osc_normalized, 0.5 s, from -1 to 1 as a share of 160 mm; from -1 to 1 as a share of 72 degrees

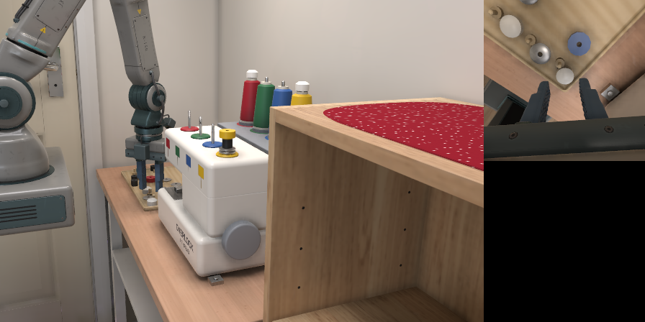R 366 49 760, 0 0 -100, 71 -70 0, 36. Camera 114 -1116 1160, 38 88 -27, 92 -39 2

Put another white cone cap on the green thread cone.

[0.000, -0.001, -0.039, 0.000, 0.000, 0.000, 0.34]
